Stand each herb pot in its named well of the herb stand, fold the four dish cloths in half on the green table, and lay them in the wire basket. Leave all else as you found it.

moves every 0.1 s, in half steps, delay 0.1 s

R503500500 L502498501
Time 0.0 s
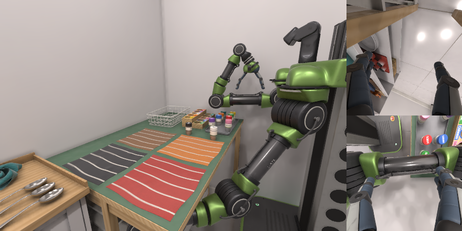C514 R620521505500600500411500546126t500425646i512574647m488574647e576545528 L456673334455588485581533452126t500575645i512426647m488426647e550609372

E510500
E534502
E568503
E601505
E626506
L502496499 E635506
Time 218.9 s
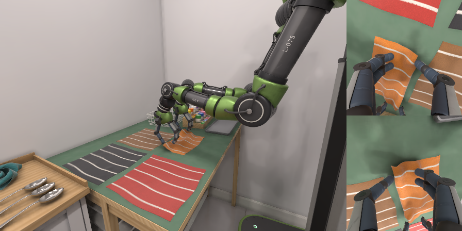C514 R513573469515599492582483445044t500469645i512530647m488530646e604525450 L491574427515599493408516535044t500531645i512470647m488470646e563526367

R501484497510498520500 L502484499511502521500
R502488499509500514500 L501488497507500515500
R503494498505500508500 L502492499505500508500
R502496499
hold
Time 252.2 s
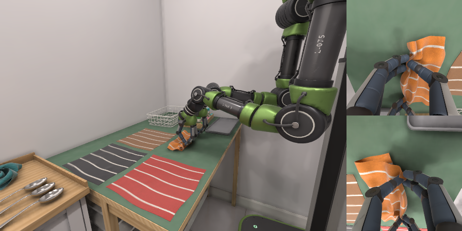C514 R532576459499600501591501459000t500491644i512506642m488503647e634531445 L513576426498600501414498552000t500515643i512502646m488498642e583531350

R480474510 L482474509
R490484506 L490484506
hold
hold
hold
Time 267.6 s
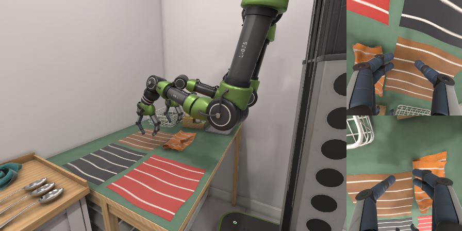C514 R498565482505600497587494451036t500472645i512525646m488526646e594530456 L466565435504600498406504533044t500531645i512470646m488470646e543528370

L508494497501500502500
hold
hold
hold
hold
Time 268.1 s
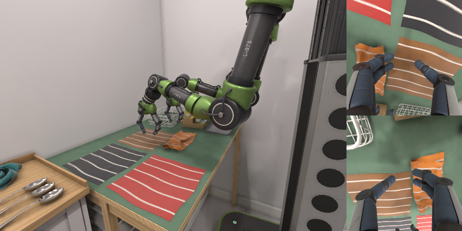C514 R499565481505600498587495451036t500472645i512525646m488526646e594530456 L468564434503600499406503533044t500531645i512470646m488470646e543528370

hold
hold
hold
hold
hold
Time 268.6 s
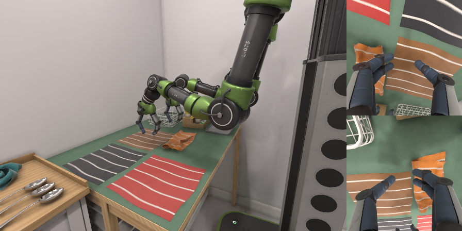C514 R499565482505600498587495451036t500472645i512525646m488526646e593530456 L468564434503600499406503533044t500531645i512470646m488470646e542528370

L500500500
R499500498t500494500i500507500m500506500 L500500500t500502500i500498500m500498500
R493502500 L494502501500502500500
R479506501501502502500 L483506506
R455514504501504502500t500498500 L465516515501506502500
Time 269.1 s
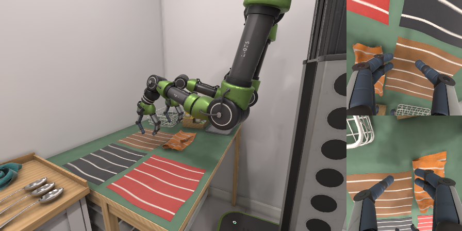C514 R498565482505600497587495451046t500468645i512531646m488530646e593529456 L467565435503600498406503534047t500533645i512469646m488469646e542528370

R436522507502506503500 L447524521501508502500
R419528511502506503500 L434532527501512502500
R414532509502506503500 L427532530501512502500
R414530509502506503500 L429532530502512503500
R424526507502506503500 L436528526502510503500
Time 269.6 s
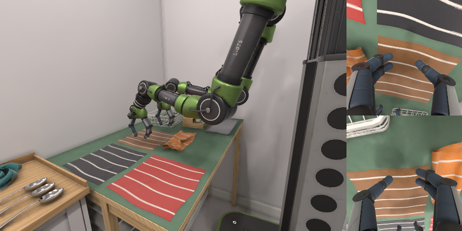C514 R483571483503600498585496448048t500467645i512532646m488532646e582527458 L455571440503600498408503540048t500533645i512468646m488468646e535525376

R442518506 L452520518502508503500
R463512502502504503500 L470512512
R482506502
hold
hold
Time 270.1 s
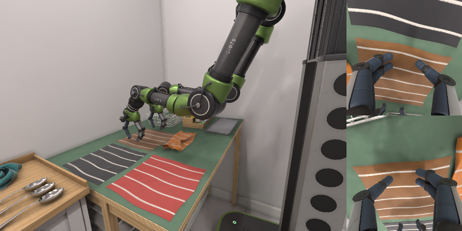C514 R473574485502600500584498445048t500467645i512532646m488532646e572523459 L446574443501600499410501544048t500533645i512468646m488468646e528522380

hold
R502506499 L500506500
R500512500 L499514498
R500522500 L499524498
R497528499 L498528497
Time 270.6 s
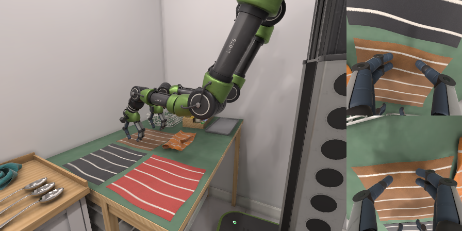C514 R473576485501600500584499445048t500467645i512532646m488532646e572523459 L446576443501600499410501544048t500533645i512468646m488468646e528522380

R500528500 L499528498
R500524500 L499522498
R502518499 L500518500
R502514499 L502514499
hold
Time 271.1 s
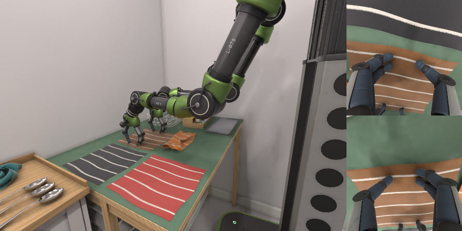C514 R472581485501600500584499445048t500467645i512532646m488532646e572523459 L445581443501600499410501544047t500532645i512468646m488468646e527522380

hold
hold
Rt500504500i500496500m500496500 Lt500497500i500504500m500504500
Lt500496500
Rt500504500m500496500 Lm500505500
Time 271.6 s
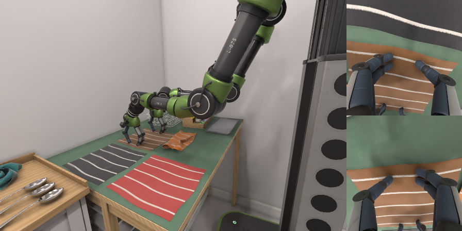C514 R472581485501600500584499445045t500468645i512531646m488530646e571523459 L445581443500600500410500544046t500532645i512469646m488470646e527521380

Rt500505500i500496500m500496500 Lt500496500i500505500m500505500
Ri500496500m500496500 Lt500501500m500505500
Rt500499500i500496500m500496500 Lm500504500
Rt500499500i500495500m500496500 Li500500501m500504500
Rm500496500 Li500499500m500504500
